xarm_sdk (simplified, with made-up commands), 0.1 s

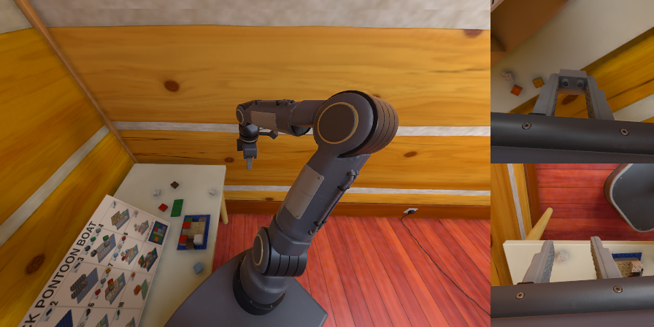R 362 -379 1034, 0 0 -100, -78 63 0, 43. L 484 385 1053, 1 0 -100, -14 99 0, 30. Base. Camera 31 -54 1525, 50 -46 -73, -68 -74 0
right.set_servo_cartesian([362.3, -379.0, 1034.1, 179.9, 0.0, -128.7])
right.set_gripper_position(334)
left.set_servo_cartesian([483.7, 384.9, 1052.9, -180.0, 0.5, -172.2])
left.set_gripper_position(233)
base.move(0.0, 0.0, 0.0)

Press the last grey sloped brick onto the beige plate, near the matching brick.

right.set_servo_cartesian([362.4, -379.0, 1034.0, 179.9, 0.0, -128.7])
left.set_servo_cartesian([476.7, 348.0, 1073.4, -179.8, 0.2, -177.0])
left.set_gripper_position(0)
base.move(0.0, 0.2, 0.0)
